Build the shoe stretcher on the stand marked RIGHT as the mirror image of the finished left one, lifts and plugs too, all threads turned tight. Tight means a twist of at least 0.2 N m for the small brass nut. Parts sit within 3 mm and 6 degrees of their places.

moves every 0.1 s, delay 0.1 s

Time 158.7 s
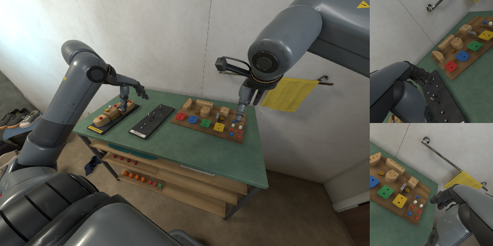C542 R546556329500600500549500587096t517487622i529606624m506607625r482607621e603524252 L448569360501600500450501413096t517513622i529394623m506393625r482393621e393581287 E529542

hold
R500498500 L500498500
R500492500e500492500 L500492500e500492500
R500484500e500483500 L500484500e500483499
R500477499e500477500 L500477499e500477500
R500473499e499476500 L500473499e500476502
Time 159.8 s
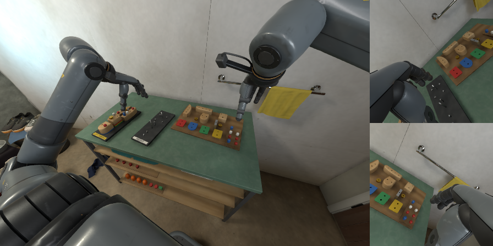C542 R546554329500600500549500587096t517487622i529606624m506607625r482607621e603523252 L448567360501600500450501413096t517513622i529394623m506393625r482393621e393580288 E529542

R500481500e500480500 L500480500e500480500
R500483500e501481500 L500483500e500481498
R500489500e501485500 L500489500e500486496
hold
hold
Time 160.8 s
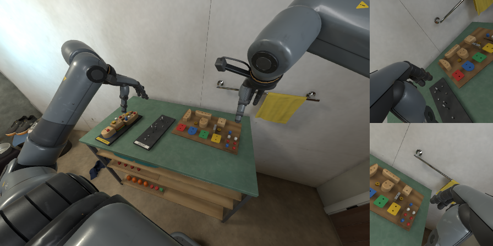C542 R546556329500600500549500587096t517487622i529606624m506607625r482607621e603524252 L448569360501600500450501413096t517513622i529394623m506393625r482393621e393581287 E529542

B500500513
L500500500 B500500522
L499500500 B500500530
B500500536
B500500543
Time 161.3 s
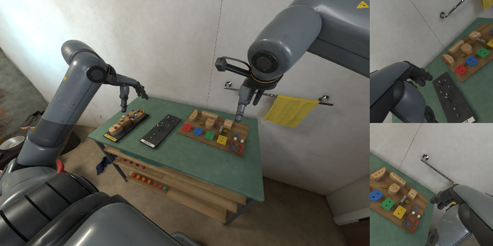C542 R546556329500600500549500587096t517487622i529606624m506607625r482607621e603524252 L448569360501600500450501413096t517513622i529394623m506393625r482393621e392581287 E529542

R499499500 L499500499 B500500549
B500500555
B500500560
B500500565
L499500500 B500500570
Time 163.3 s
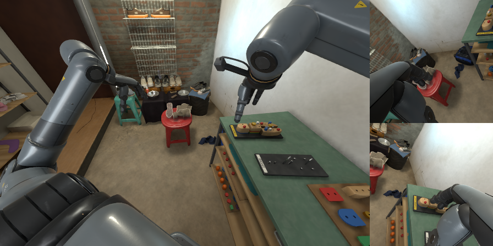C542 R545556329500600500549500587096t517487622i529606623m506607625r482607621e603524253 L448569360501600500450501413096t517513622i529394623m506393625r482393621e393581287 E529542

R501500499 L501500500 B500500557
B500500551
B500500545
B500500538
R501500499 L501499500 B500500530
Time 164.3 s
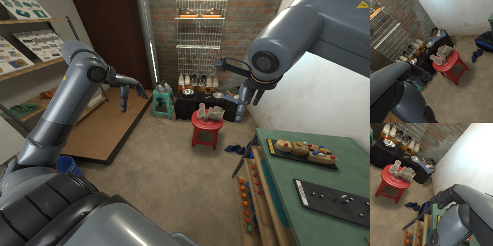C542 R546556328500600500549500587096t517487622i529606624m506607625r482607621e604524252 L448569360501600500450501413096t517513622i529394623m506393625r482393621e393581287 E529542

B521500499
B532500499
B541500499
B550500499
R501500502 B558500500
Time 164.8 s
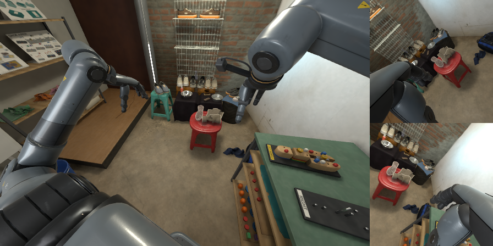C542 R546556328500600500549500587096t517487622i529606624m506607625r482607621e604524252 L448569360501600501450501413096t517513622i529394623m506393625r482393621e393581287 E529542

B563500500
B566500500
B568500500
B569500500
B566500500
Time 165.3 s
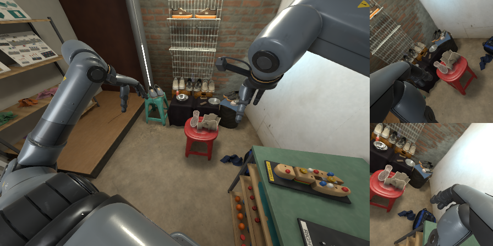C542 R546556329500600500549500587096t517487622i529606623m506607625r482607621e603524252 L448569360501600500450501413096t517513622i529394623m506393625r482393621e392581287 E529542

B562500500
B556500500
B549500500
B540500500
B530500500
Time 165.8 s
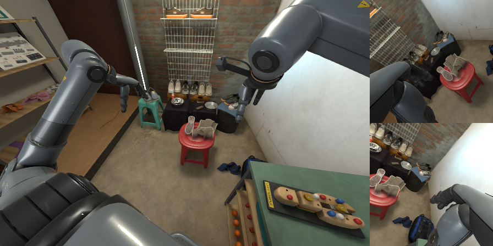C542 R546556328500600499549501587096t517487622i529606623m506607625r482607621e603524251 L448569360500600500450500413096t517513622i529394623m506393625r482393621e392580286 E529542

B519500500
B509500499
B502500494
B499500482
B499500467
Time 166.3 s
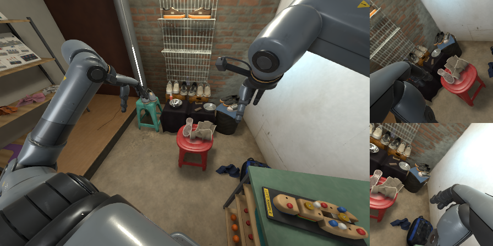C542 R546555329500600500549500587096t517487622i529606623m506607625r482607621e604524252 L448569360501600500450501413096t517513622i529394623m506393625r482393621e393581287 E529542

L503500500 B500500453
R504501500 B500500442
L503500501 B500500434
B500500428
R500499498 L500499499 B500500425
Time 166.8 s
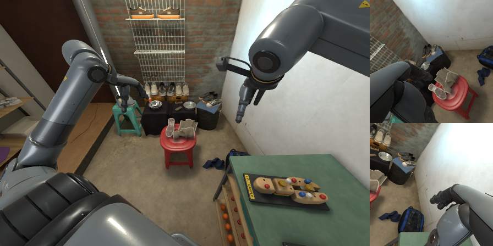C542 R546556328500600500549500587096t517487622i529606623m506607625r482607621e604524252 L449569360501600500450501413096t517513622i529394623m506393625r482393621e392580287 E529542

B500500424
B500500426
B500500431
B500500439
B500500448
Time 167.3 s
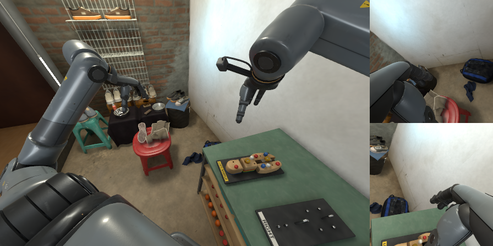C542 R546556328500600500549500587096t517487622i529606623m506607625r482607621e604524252 L449569360500600500450500413096t517513622i529394623m506393625r482393621e392580287 E529542

R498500500 B500500461
L498500499 B500500475
B500500489
R498499501 L498500500
R498499500 L498500500
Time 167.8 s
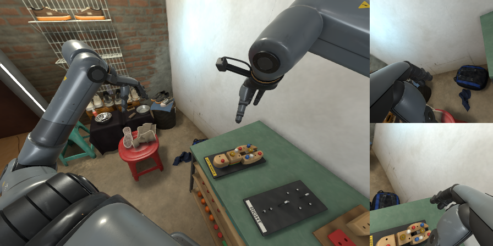C542 R546556329500600500549500587096t517487622i529606623m506607625r482607621e603524252 L448569360500600500450501413096t517513622i529394623m506393625r482393621e392581287 E529542

hold
hold
hold
hold
E489501
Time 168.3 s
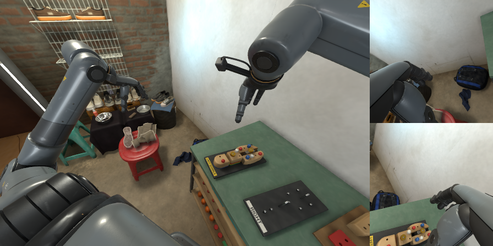C542 R546555328500600500549500587096t517487622i529606623m506607625r482607621e603524252 L448569360501600500450501413096t517513622i529394623m506393625r482393621e392581287 E529542

E467503
E435506
E403509
E376512
E356514
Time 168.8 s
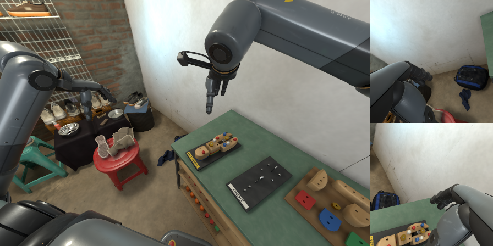C544 R507555339500600500515500599096t517487622i529606623m506607625r482607621e588523288 L404568334500600501484501401096t517513622i529394623m506393625r482393621e378580247 E508544

E344515
E343516
E351515
E370513
E396510
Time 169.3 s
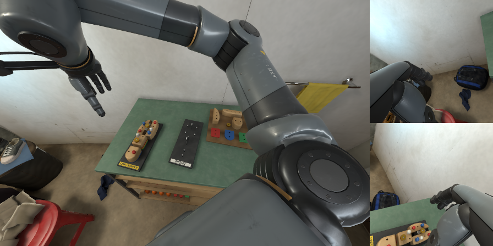C549 R423553312500600500439500579096t517487622i529606623m506607625r482607621e516521335 L355566234500600501560501420096t517513622i529394623m506393625r482393621e400578154 E462549

E429507
hold
hold
hold
hold
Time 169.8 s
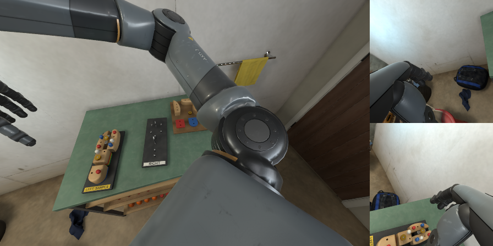C550 R405552291500600500421500562096t517487622i529606623m506607625r482607621e489521336 L358565200500600501578501437096t517513622i529394623m506393625r482393621e421577133 E448550

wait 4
Rr501494501
Rr503467498
Rr505439475
Rr504445454
Rr502469451
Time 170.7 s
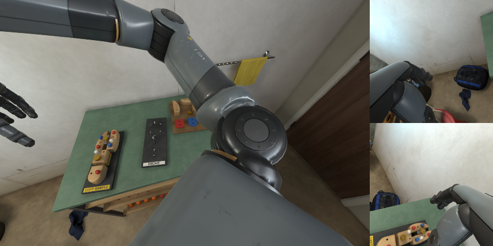C550 R404552291500600500421500562096t517487622i529606623m506607625r487548598e489521336 L358565199500600501578501437096t517513622i529394623m506393625r482393621e421577133 E448550

Rr500492473
Rr500498491
Rr500500495
R502504503t500505501i500496501m500495500
R507513510500501500500t500510502i499490501m500489500
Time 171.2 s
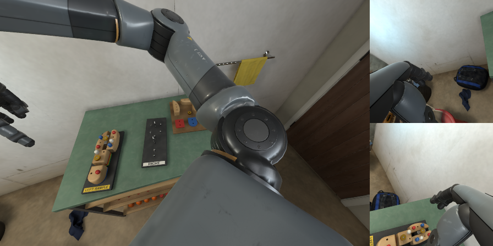C550 R405553291500600500421500562096t517488622i529605624m506606625r487540568e489521336 L358565199500600501578501437096t517513622i529394623m506393625r482393621e421577133 E448550

R513524520500503500500t500513502i499489501m500488500
R518533531500504500500t500512501i499488500m500488500
R522537539500505500500i499489500m500488500
R524537545500506500500i499489500m500488500
R526535548500507500500i499489500m500488500
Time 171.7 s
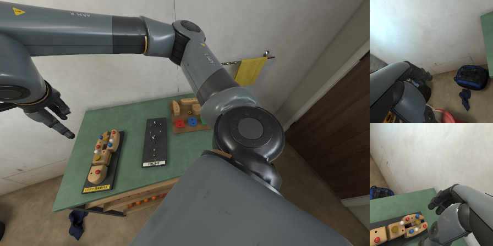C550 R414570308500600500426500568066t517504626i527586625m506586625r487540567e505529345 L358565199500600501578501437096t517513622i529394623m506393625r482393621e421577133 E448550

R526532549500507500500t500502498i500495500m500495500
R526529550500508499500t500508499i500496500m500496500
R527527552500508499500t500510500
R528525553500508500500t500502500i500497500m500497500
R529524554501509500500t500510499i499493499m500493498r500500498
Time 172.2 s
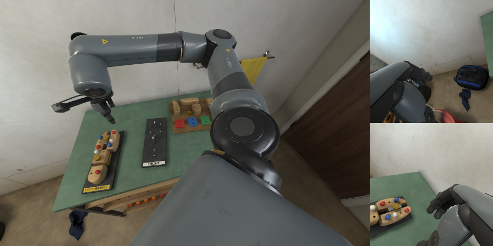C550 R429585335500600499437500578051t517511624i526579625m506579625r487540567e529533348 L358565199500600501578501437096t517513622i529394623m506393625r482393621e421577133 E448550

R530522554501509500500t500503500i500500499m500500499r500500499
R531521553500509500500t500507500i500499500m500499500
R531519553500509500500t500499500i500504500m500504501r500500501
R532518553501509500500
R534518553501509500500i500502500
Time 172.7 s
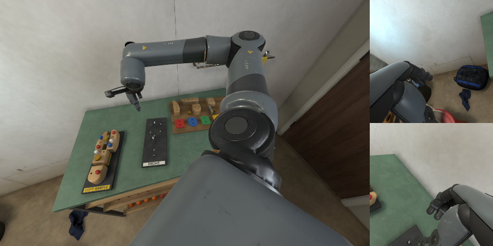C550 R445596364500600500451500587046t517516623i526578624m506578624r487540566e546533345 L358565199500600501578501437096t517513622i529394623m506393625r482393621e421577133 E448550

R535517552500509500500
R536516551500509500500
R537516550501509500500
R539516550501509500500
R540515548500508500500
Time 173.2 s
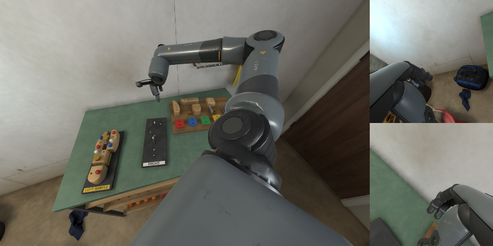C550 R465605391500600500466500594048t517515623i526579624m506579624r487540567e556532341 L358565199500600501578501437096t517513622i529394623m506393625r482393621e421577133 E448550

R542515547501508500500
R542516546501508501500
R544517544501508501500
R546519542500507500500
R545521539500506500500
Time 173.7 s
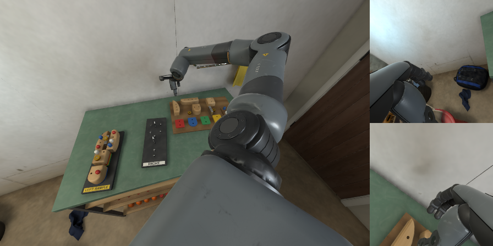C550 R488615415500600500479500598048t517515623i526579624m506579624r487540567e559533340 L358565199500600501578501437096t517513622i529394623m506393625r482393621e421577133 E448550

R544525534501506500500
R537527526501505500500e498508502
R524526516501503500500e494507504
R511520507501502500500e495508504
R503510502
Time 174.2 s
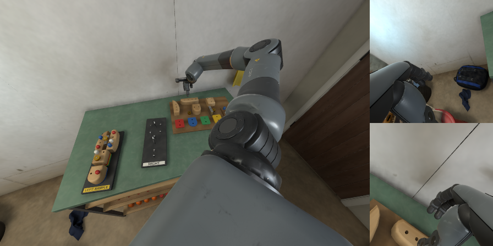C550 R504628427500600501487499599048t517515623i526579624m506579624r487540567e557538341 L358565199500600501578501437096t517513622i529394623m506393625r482393621e421577133 E448550

hold
hold
hold
hold
R500511497499500500500
R500522495
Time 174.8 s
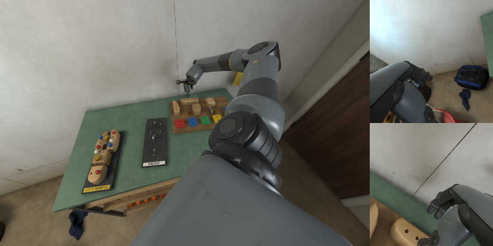C550 R505629427500600501487499599048t517515623i526579624m506579624r487540567e557539342 L358565199500600501578501437096t517513622i529394623m506393625r482393621e421577133 E448550

R500529496499500500500
R499529499
R500524500
R500516500
R500508499
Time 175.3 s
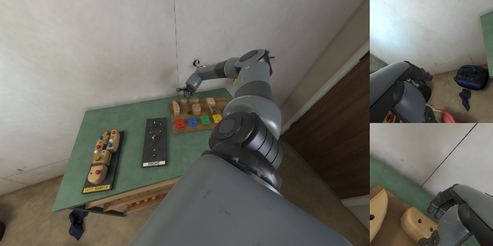C550 R504642426500600500487500599048t517515623i526579624m506579624r487540567e554546343 L358565199500600501578501437096t517513622i529394623m506393625r482393621e421577133 E448550

hold
hold
hold
Rt500503500i500497500m500497500
Rt500505500i500495500m500495500
Rt500505500
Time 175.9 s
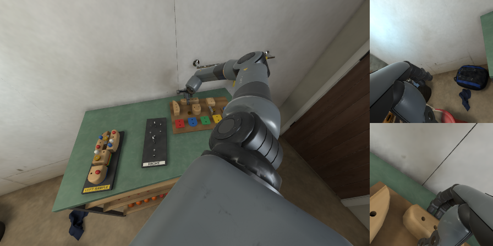C550 R504644426500600500487500599045t517516623i526578624m506577624r487540567e554546344 L358565199500600501578501437096t517513622i529394623m506393625r482393621e421577133 E448550

Rt500504500i500496500m500495500
Rt500504500i500496500m500495500
Rt500499500i500496500m500501500
Rt500501500i500501500m500499500
Rt501510498i500497499m500495498r500500499
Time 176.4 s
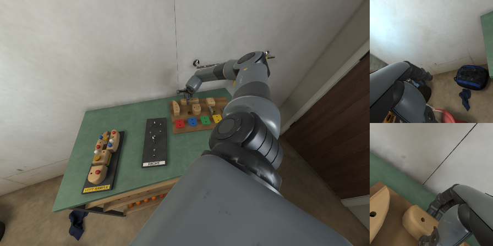C550 R504644426500600500487500599038t517519624i526573625m506574625r487540567e554546344 L358565199500600501578501437096t517513622i529394623m506393625r482393621e421577133 E448550

Rt502521495i499492498m500490497r500500497
Rt502526493i499488497m500488496
R500498500r500500497
R499488500500502500500i499487497m500487496r500500497
R496476497500505500500r500500497
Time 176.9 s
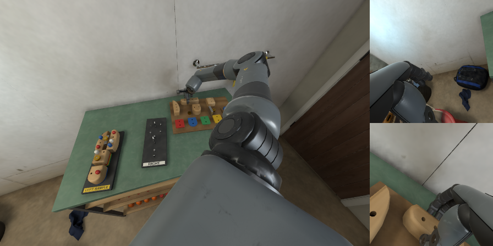C550 R504642425500600500488500599034t517522623i526572624m506573624r487540563e554545343 L358565199500600501578501437096t517513622i529394623m506393625r482393621e421577133 E448550

R486466486500514500500r500500497
R473462475500523500500t502525493i499488498r500500497
R461465466500531500500
R454473459500537500500t503525493r500501498
R450481455500541500500
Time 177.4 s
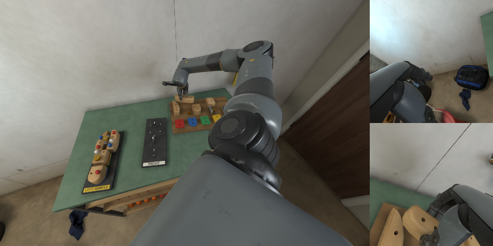C550 R489625412499600500532501595034t516522623i526572624m506572624r487541559e551539345 L358565200500600501578501437096t517513622i529394623m506393625r482393621e421577133 E448550

R450486455500542500500e450513514
R450490454500543499500r500501499
R449493453499543499500
R448496451499541500500
R450499452499537500500e437517495
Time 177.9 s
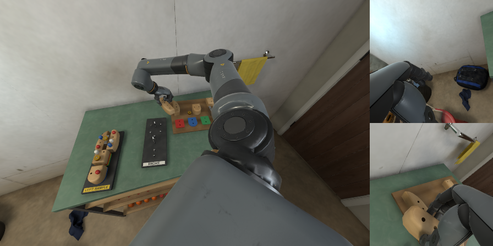C550 R463620388498600501589501545034t516522623i526572624m506572624r487542557e522548349 L358565199500600501578501437096t517513622i529394623m506393625r482393621e421577133 E448550

R453502455499531500500e443509490
R459506461499525500500e450502487
R475516476500514500500e465504490
R491527491500505500500e483509493
R499530499e492513496
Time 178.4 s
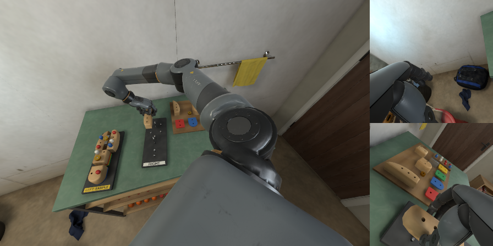C550 R446627372499600501600501509034t516522623i526572624m506572624r487542557e500552345 L358565200500600501578501437096t517513622i529394623m506393625r482393621e421577133 E448550

R501526501
R502516500
R500504500
hold
hold
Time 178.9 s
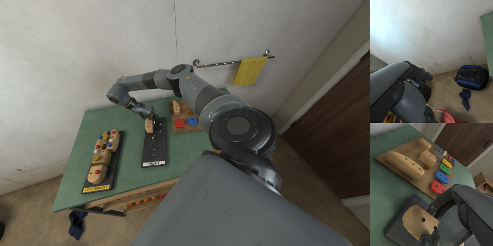C550 R446634372499600500600501509034t516522623i526572624m506572624r487542557e498555344 L358565199500600501578501437096t517513622i529394623m506393625r482393621e421577133 E448550

hold
R501502500
R501504500499501500500
R501505499
R501505499498501500500
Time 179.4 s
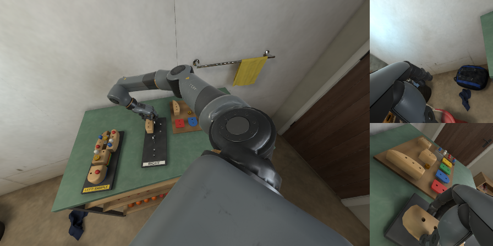C550 R446635372499600500600501508034t516522623i526572624m506572624r487542557e498556344 L358565199500600501578501437096t517513622i529394623m506393625r482393621e421577133 E448550

R502505500
R502505500499501500500
R501505500
R500505500
R500505500
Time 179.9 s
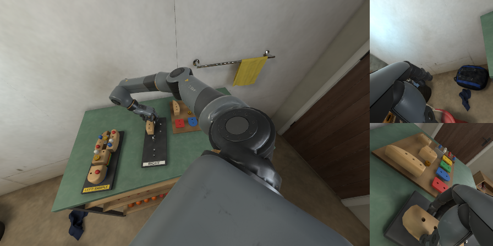C550 R447638372499600498600501507034t516522623i526572624m506572624r487542557e497558343 L358565199500600501578501437096t517513622i529394623m506393625r482393621e421577133 E448550

R500505499
R500506499
R500505500
hold
hold
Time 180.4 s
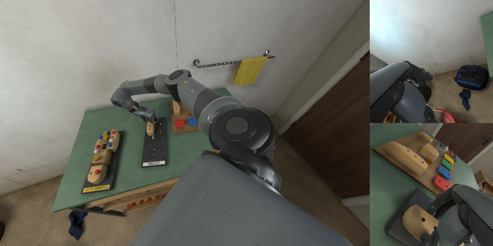C550 R447641372499600498600501507034t517522623i526572624m506572624r487542557e497559342 L358565199500600501578501437096t517513622i529394623m506393625r482393621e421577133 E448550

R501501499
R501503499
R500499500
R500499500
hold
hold
